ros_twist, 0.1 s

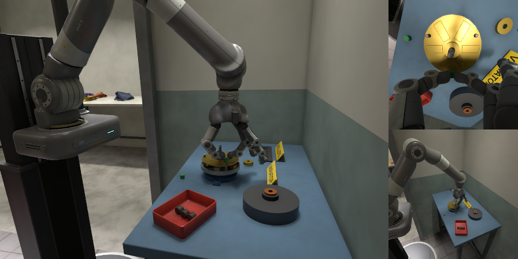R 574 139 82, -3 -2 -100, 81 58 -4, 6, tips 0 -18 159, 30 101 173, 0 12 161, -30 106 171. Base. Camera 781 -529 361, -41 87 -26, 91 41 -4

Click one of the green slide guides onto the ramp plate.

twist: {linear: {x: -0.005, y: -0.002, z: 0.006}, angular: {x: -0.01, y: 0.00, z: 0.05}}
gripper: {position: 0.000}
thumb: {thumb_x: 0.000, thumb_y: 0.000, thumb_z: 0.000}
index: {index_x: 0.000, index_y: -0.011, index_z: -0.001}
middle: {middle_x: 0.000, middle_y: 0.000, middle_z: -0.010}
ring: {ring_x: 0.000, ring_y: -0.016, ring_z: -0.001}
cmd_vel: {linear: {x: 0.000, y: 0.000}, angular: {z: 0.00}}
